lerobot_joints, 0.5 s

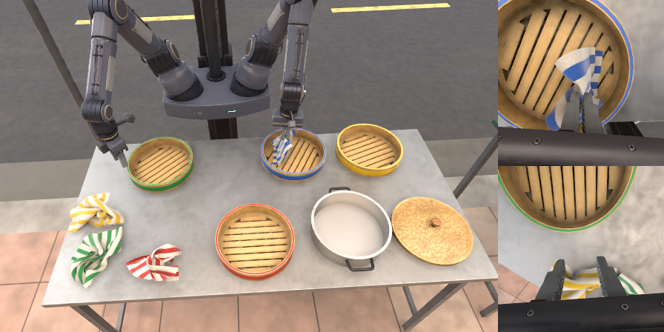R joints -5 31 -27 96 -7 49 33, 468 -346 931, 0 0 -100, 74 68 0, 40. L joints 2 26 -12 126 -26 27 3, 346 262 866, -1 -5 -100, -13 -99 5, 4. Torso joints 531. Base. Camera 1286 64 1796, -65 4 -76, 8 100 -2
{"right_j1.pos": -4.6, "right_j2.pos": 31.4, "right_j3.pos": -27.3, "right_j4.pos": 95.7, "right_j5.pos": -6.9, "right_j6.pos": 49.4, "right_j7.pos": 33.2, "right_grip.pos": 36, "left_j1.pos": 2.3, "left_j2.pos": 25.7, "left_j3.pos": -12.2, "left_j4.pos": 126.3, "left_j5.pos": -26.2, "left_j6.pos": 27.2, "left_j7.pos": 2.6, "left_grip.pos": 3, "t1.pos": 530.7, "forward.pos": 0.0, "left.pos": 0.0, "turn_left.pos": 0.0}

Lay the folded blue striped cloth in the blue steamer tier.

{"right_j1.pos": -4.6, "right_j2.pos": 31.4, "right_j3.pos": -27.3, "right_j4.pos": 95.7, "right_j5.pos": -6.9, "right_j6.pos": 49.4, "right_j7.pos": 33.2, "right_grip.pos": 36, "left_j1.pos": 15.8, "left_j2.pos": 28.5, "left_j3.pos": -6.9, "left_j4.pos": 122.3, "left_j5.pos": -20.8, "left_j6.pos": 26.7, "left_j7.pos": -10.5, "left_grip.pos": 5, "t1.pos": 530.7, "forward.pos": -0.1, "left.pos": 0.1, "turn_left.pos": 0.0}
